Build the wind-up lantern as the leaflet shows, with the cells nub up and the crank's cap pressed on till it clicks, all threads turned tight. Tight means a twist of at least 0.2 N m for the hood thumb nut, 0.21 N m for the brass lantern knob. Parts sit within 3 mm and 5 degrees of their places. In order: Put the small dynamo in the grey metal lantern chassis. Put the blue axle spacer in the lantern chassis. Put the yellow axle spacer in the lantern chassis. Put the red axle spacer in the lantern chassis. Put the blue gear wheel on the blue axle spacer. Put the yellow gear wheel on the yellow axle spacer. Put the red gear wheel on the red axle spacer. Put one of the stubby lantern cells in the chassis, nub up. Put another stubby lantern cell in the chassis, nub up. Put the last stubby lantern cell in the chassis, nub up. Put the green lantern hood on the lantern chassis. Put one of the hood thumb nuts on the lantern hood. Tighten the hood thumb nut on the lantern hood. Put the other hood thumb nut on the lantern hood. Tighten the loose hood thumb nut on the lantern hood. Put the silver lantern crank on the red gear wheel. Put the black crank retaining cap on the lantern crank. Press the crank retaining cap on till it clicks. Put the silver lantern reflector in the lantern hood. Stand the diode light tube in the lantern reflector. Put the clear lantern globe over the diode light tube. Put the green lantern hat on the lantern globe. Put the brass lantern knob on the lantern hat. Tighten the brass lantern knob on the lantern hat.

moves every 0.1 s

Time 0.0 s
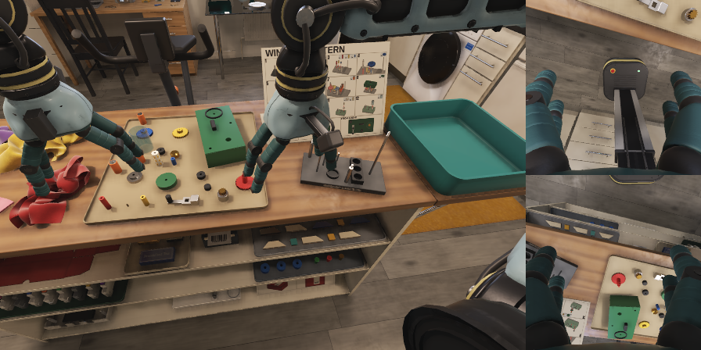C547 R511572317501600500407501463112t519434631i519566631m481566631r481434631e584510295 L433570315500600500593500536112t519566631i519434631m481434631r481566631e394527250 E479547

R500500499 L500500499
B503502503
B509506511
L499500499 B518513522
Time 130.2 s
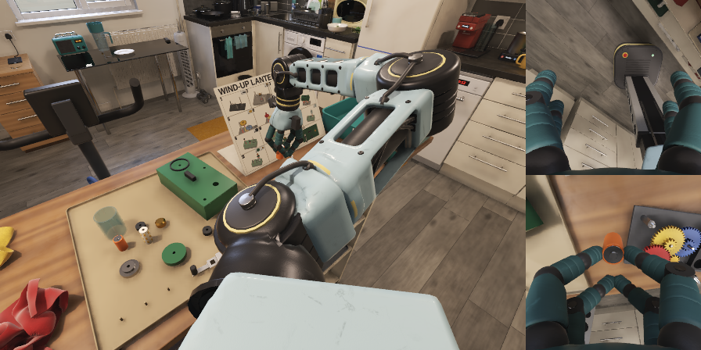C541 R518605395499600499591501542017t519483630i519517630m481506631r481495631e551536328 L423572179500600500512500599112t519566631i519434631m481434631r481566631e453538111 E417541

R582508524501538499500
R582509522501538499500
R580513519501536499500
R576517516501534499500
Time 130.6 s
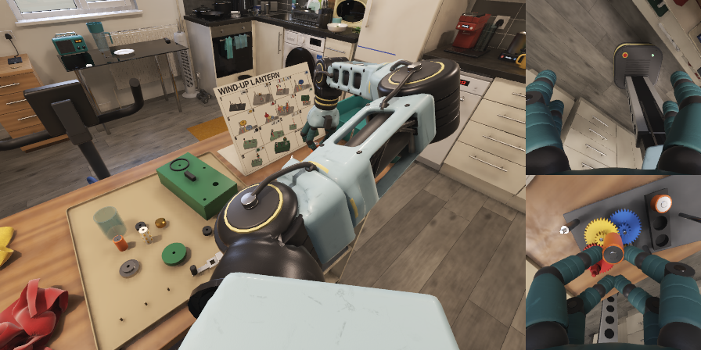C541 R544609402499600499600501502017t519483630i519517630m481506631r481495631e553539327 L423572179500600500512500599112t519566631i519434631m481434631r481566631e453538111 E417541

R562523511501527498500e500521508
R546527507500520498500
R526530503500511498500i499484494
R513528501
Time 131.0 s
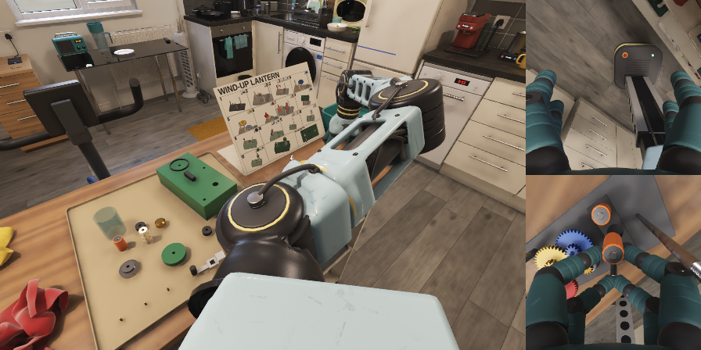C541 R559618404499600499598501479017t519483630i519517630m481506631r481495631e552546330 L423572178500600500512500599112t519566631i519434631m481434631r481566631e453538111 E417541

R503520501501502499500
R500510500
Ri499484494
Ri499484493
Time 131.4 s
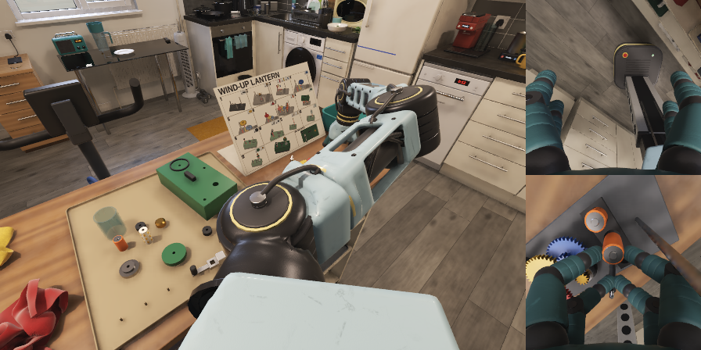C541 R559622404500600500598500478017t519483630i519517630m481506631r481495631e552548331 L423572179500600500512500599112t519566631i519434631m481434631r481566631e453538111 E417541

Ri499484493
Ri499484493
Ri499484494
Ri499485494
R499499498i499485494
Ri499484494
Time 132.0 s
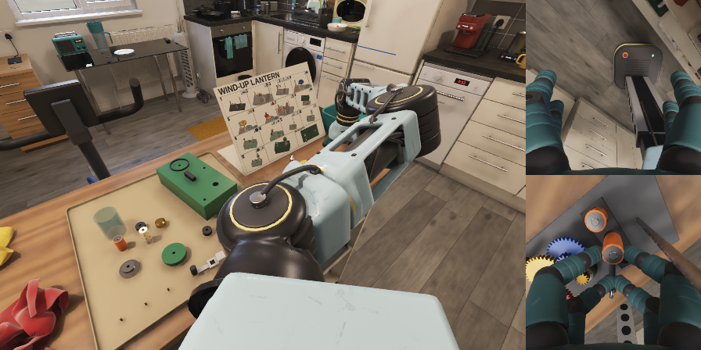C541 R559622404500600500598500478017t519483630i519517630m481506631r481495631e552548331 L423572179500600500512500599112t519566631i519434631m481434631r481566631e453538111 E417541

Ri499484494
Ri498484494
Ri498484493
Ri498484493
Ri498484493
R500500499i498484494
R500502500i498484494
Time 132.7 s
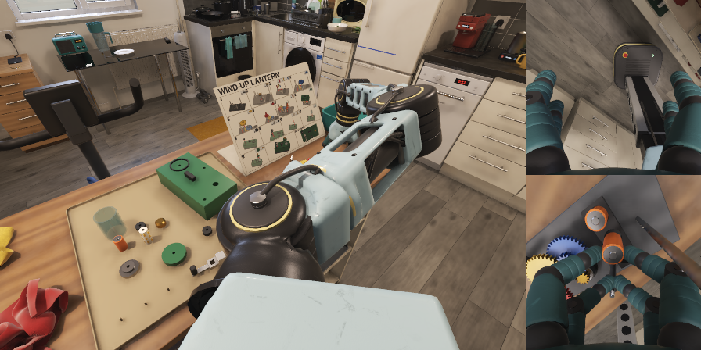C541 R559622404500600500598500478017t519483630i519517630m481506631r481495631e553548330 L423572179500600500512500599112t519566631i519434631m481434631r481566631e453538111 E417541

R501503500i498484494
Ri498484493
Ri498484493
R500500499i498484493
Ri498484494
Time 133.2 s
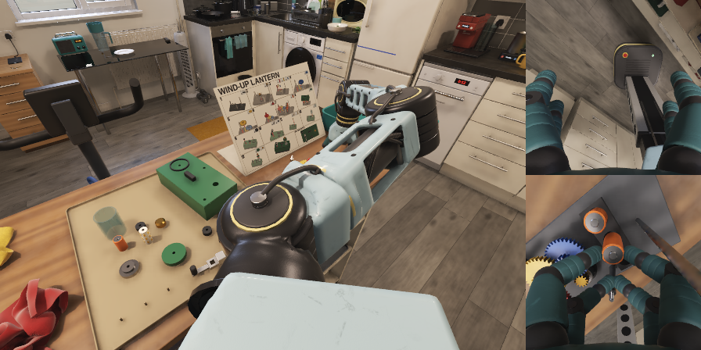C541 R559623404500600500598500478017t519483630i519517630m481506631r481495631e552549331 L423572179500600500512500599112t519566631i519434631m481434631r481566631e453538111 E417541

Ri498484494
Ri498484494
Ri498484493
R500500499i498484493
R500501499i498484493
R500503499i498484493
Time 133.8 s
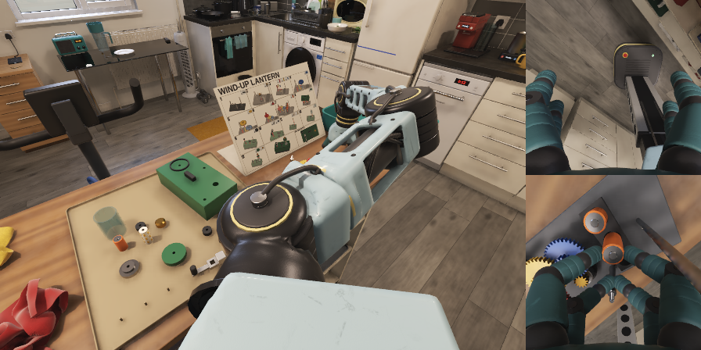C541 R559623404500600500598500478017t519483630i519516630m481506631r481495631e552549331 L423572179500600500512500599112t519566631i519434631m481434631r481566631e453538111 E417541

R500504499i498484493
R500505499i498484493
R500505499i498484494
R500506499i498484494
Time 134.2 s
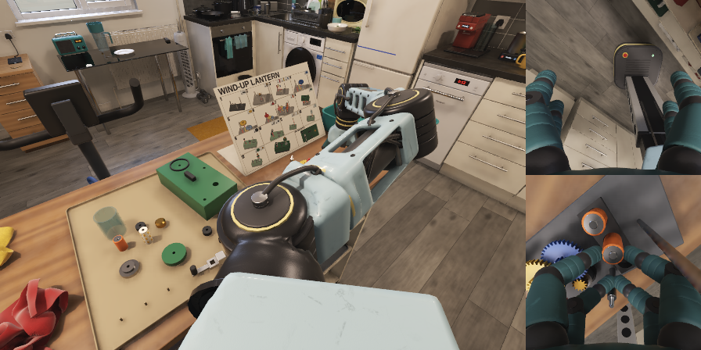C541 R559625404500600500598500478017t519483630i519516630m481506631r481495631e552550331 L423572179500600500512500599112t519566631i519434631m481434631r481566631e453538111 E417541

R500506499i498484493
R500505499i498484493
R500505499i498484493
R500504499i498484493
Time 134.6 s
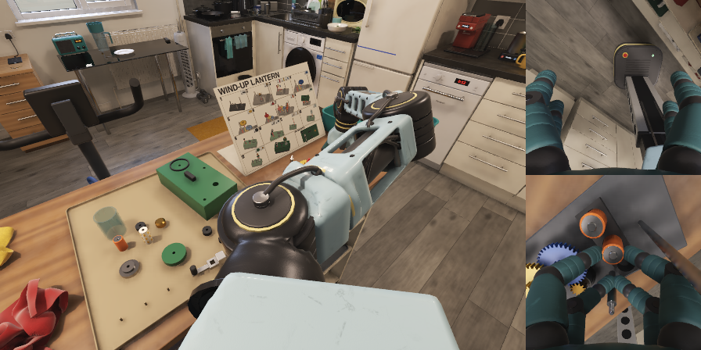C541 R559627404500600500598500478017t519483630i519516630m481506631r481495631e552551331 L423572179500600500512500599112t519566631i519434631m481434631r481566631e453538111 E417541

R500503499i498484493
Ri498484493
Ri498484493
Ri498485494
Ri498485494
Ri498485494
R500500499t500505499i499492497m500491496r500509496
Rt500499500i500499500m500501500r500501500
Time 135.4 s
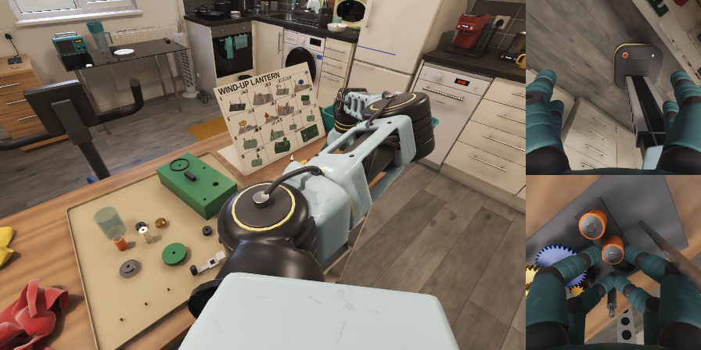C541 R559628405500600500598500478018t519483631i519517630m481507631r481495631e552551332 L423572179500600500512500599112t519566631i519434631m481434631r481566631e453538111 E417541

Rt500498500i500502500m500502500r500498500
Rt500496500i500504500m500504500r500496500
Rt500492500i500509500m500513500r500486500
Rt500492500m500514499r500484499
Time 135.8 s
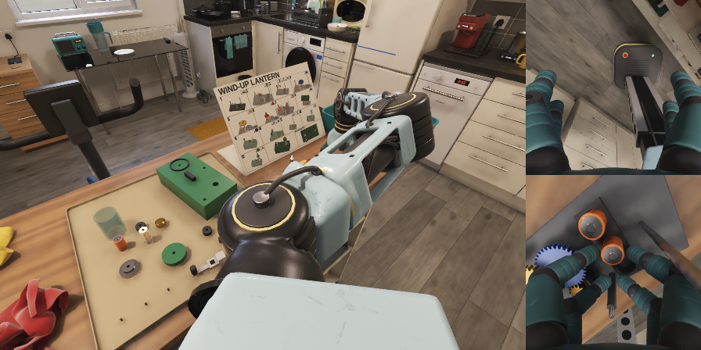C541 R559628404500600500598500478030t519476631i519523631m481515631r481487632e552551331 L423572179500600500512500599112t519566631i519434631m481434631r481566631e453538111 E417541

Rt500498500i500503500m500511499
Rt500502501i500499501m500506500r500493500
R500490499t500501500i500500501m500505500r500494500
R500474499
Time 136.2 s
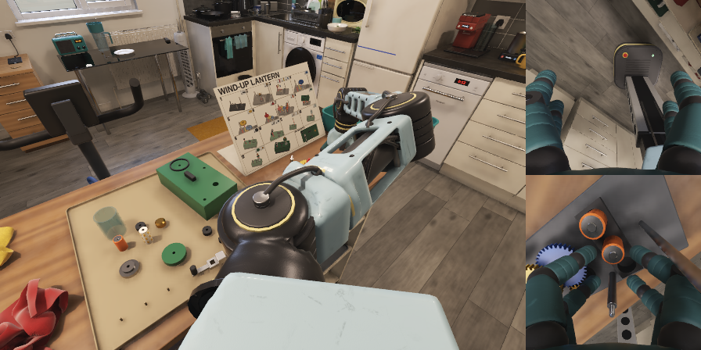C541 R559628404500600500598500478032t519476631i519524631m481523631r481477631e552551331 L423572179500600500512500599112t519566631i519434631m481434631r481566631e453538111 E417541

R500459499i500501500
R499452499t500499500
R492455497500498500500
R479462494499496500500
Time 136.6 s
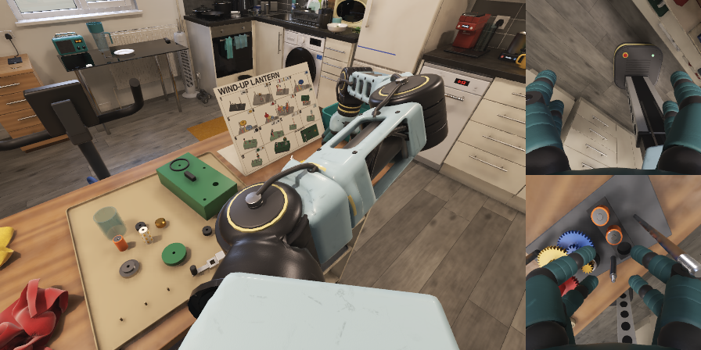C541 R558613404500600500598500479034t519475631i519525631m481525631r481474631e552544330 L423572179500600500512500599112t519566631i519434631m481434631r481566631e453538111 E417541

R461471489499494501500e503481490
R442477484498491501500e502481490
R429483478498489501500e501482491
R422486474497488501500e497482495
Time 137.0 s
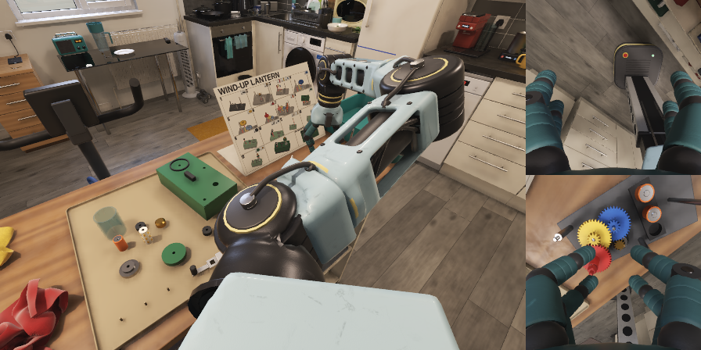C541 R544606401500600499599500487034t519474631i519525631m481526631r481474631e553537326 L423572179500600500512500599112t519566631i519434631m481434631r481566631e453538111 E417541

R419490472497487501500e494484499
R419492470497487501500e491487504
R419495468497487501500e489491508
R420496467497487501500e487494512
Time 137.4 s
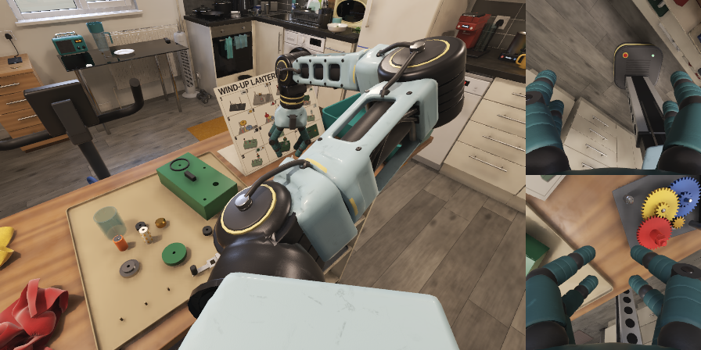C541 R515603391501600496600499503034t519474631i519525631m481526631r481474631e551532327 L423572179500600500512500599112t519566631i519434631m481434631r481566631e453538111 E417541

R420498465497487501500e484497516
R420498464497486501500e480499520
R421500463497486500500e476502523
R422500462497486500500e472505526
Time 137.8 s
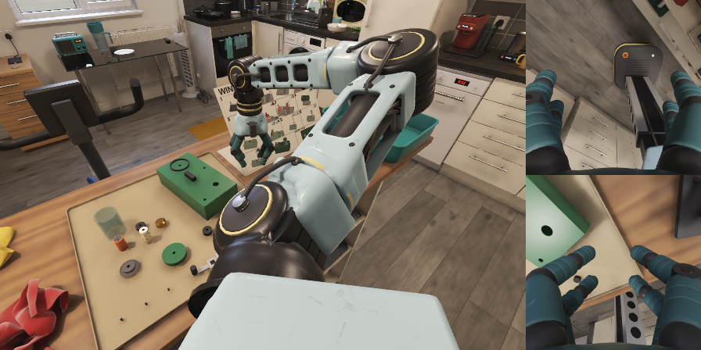C541 R490603380502600494598499518034t519474631i519525631m481526631r481474631e545531332 L423572179500600500512500599112t519566631i519434631m481434631r481566631e453538111 E417541

R422502461497487500500e469508528
R423502459497487501500e464512530
R424504458497487501500e459517531
R425505457497487501500e455523531
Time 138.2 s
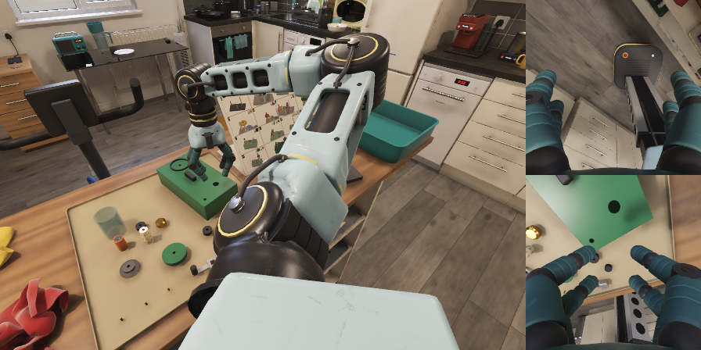C541 R468603369504600492595499530034t519474631i519525631m481526631r481474631e534534342 L423572179500600500512500599112t519566631i519434631m481434631r481566631e453538111 E417541

R426507456498487500500
R426508455498487500500
R427510454498487500500
R429513453497487500500
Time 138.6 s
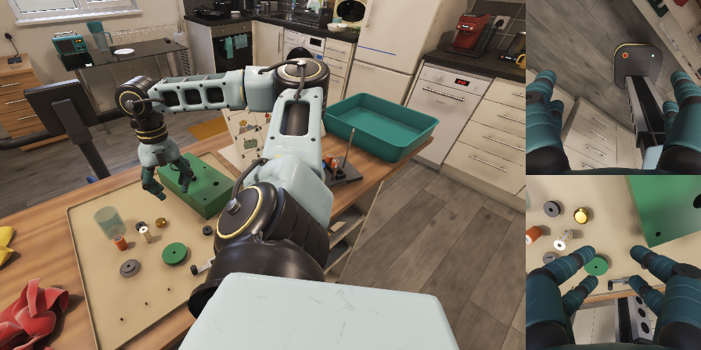C541 R444606356506599490590499544034t519474631i519525631m481526631r481474631e517545352 L423572179500600500512500599112t519566631i519434631m481434631r481566631e453538111 E417541

R431517452497488500500
R433522452498488501500
R439527454498489501500e433549492
R449532459499490501500e443540487
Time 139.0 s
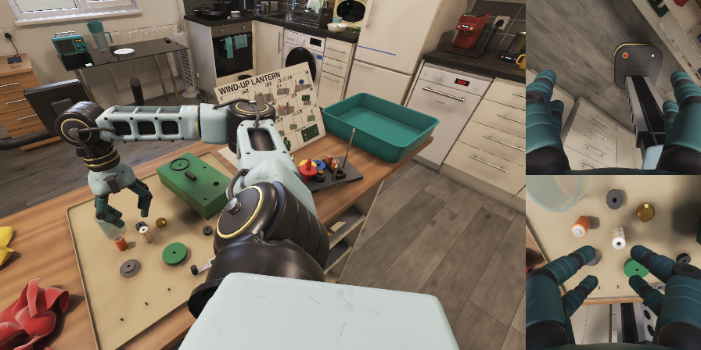C541 R421614340509599488582500557034t519474631i519525631m481526631r481474631e494564353 L423572178500600500512500599112t519566631i519434631m481434631r481566631e454538111 E417541

R463533469500493500500
R478531480
R490524490500498501500
R497514496500499501500
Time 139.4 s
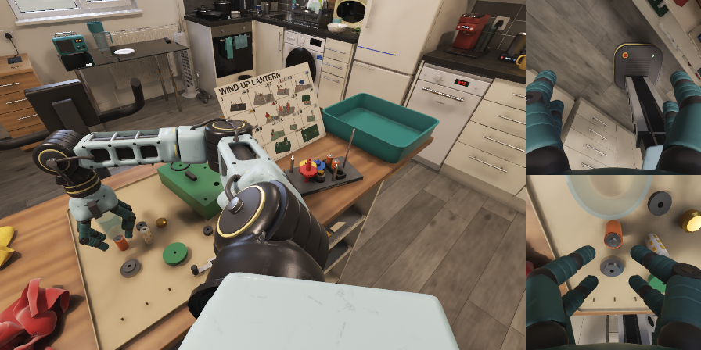C541 R413623333510599488580500561034t519474631i519525631m481526631r481474631e484572350 L424572179500600500512500599112t519566631i519434631m481434631r481566631e454538111 E417541

hold
hold
hold
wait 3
R502499500
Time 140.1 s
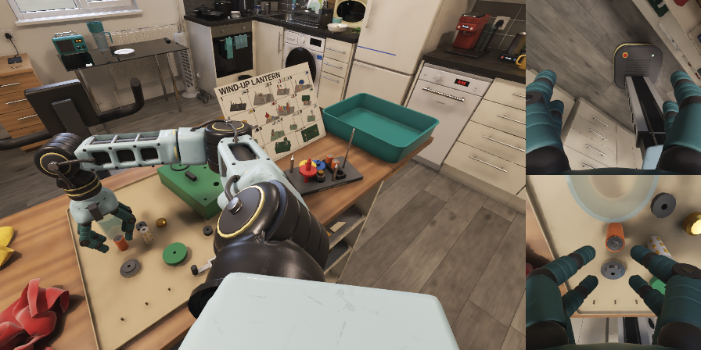C541 R413624333509599488579500561034t519474631i519525631m481526631r481474631e483572350 L424572179500600500512500599112t519566631i519434631m481434631r481566631e454538111 E417541

hold
R502500500
hold
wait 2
R502506499
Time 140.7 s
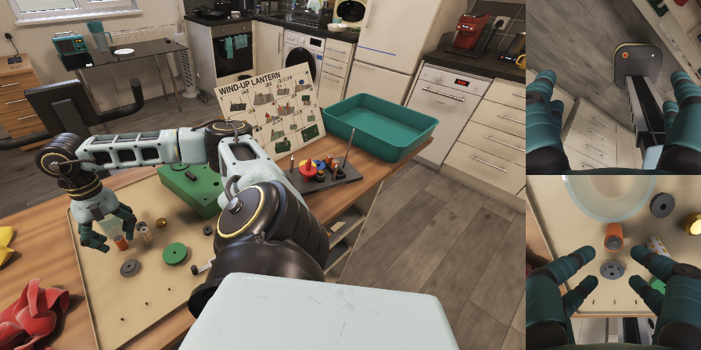C541 R413624333509599488579500561034t519474631i519525631m481526631r481474631e484572350 L424572179500600500512500599112t519566631i519434631m481434631r481566631e454538111 E417541

R503513499
R503517499
R502515500
R501510500
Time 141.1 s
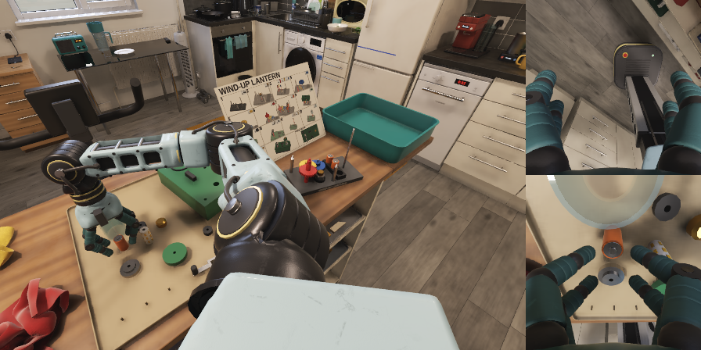C541 R413628333510599488579500561034t519474631i519525631m481526631r481474631e484573350 L424572179500600500512500599112t519566631i519434631m481434631r481566631e454538111 E417541

hold
hold
Rt500505500i500495500m500496500r500505500
hold
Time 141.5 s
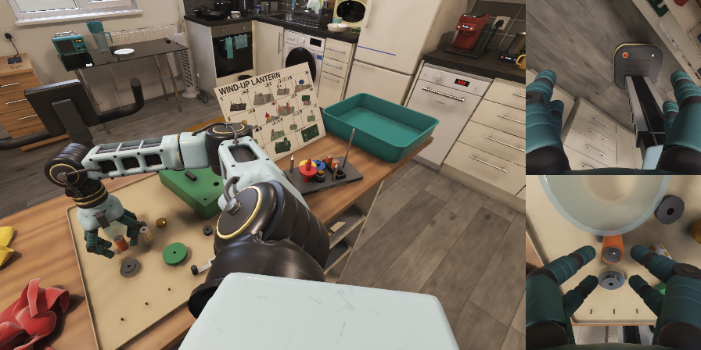C541 R413630333509599488579500561033t519475631i519524631m481525631r481475631e484573350 L424572179500600500512500599112t519566631i519434631m481434631r481566631e454538111 E417541

Rt500505500i500495500m500496500r500505500
Rt500505500i500495500m500496500r500505500
Rt500505500i500495500m500496500r500505500
Rt500505500i500495500m500496500r500505500
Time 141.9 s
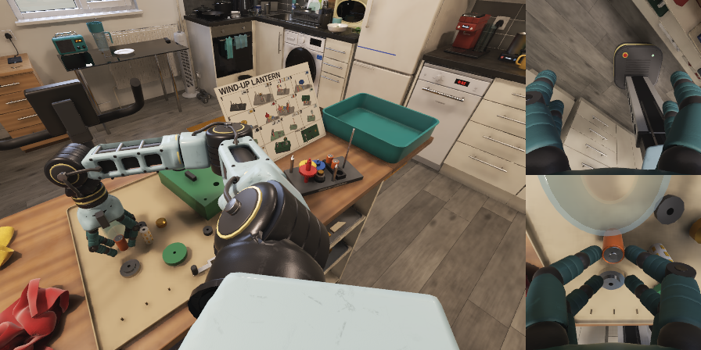C541 R413630333509599488579500561020t519482631i519518631m481520631r481481631e484573350 L424572179500600500512500599112t519566631i519434631m481434631r481566631e454538111 E417541

Rt500499500i500499500m500496500r500505500
Rt500499500m500496500r500505500
Rm500496500r500505500
Rm500496500r500505500
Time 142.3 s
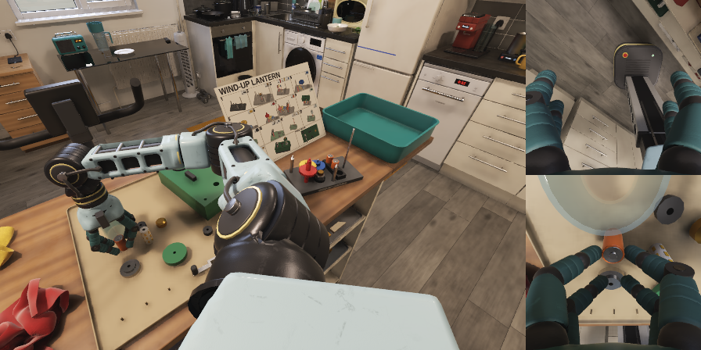C541 R413630333509599488579500561021t519481631i519518632m481515631r481487631e484573350 L424572179500600500512500599112t519566631i519434631m481434631r481566631e454538111 E417541

Rm500496500r500505500
Rm500496500r500505500
Rm500496500r500505500
Rm500496500r500505500
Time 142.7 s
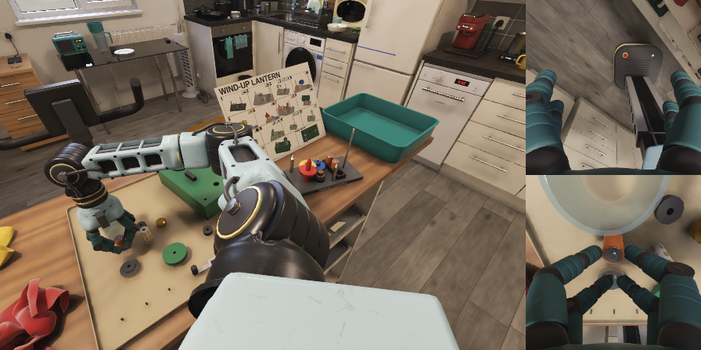C541 R413630333509599488579500561021t519481631i519518632m481511631r481493631e484573350 L424572179500600500512500599112t519566631i519434631m481434631r481566631e454538111 E417541

Rm500496500
Rm500496501
Rm500495500
Rt500503499i500495498m500497498r500504498
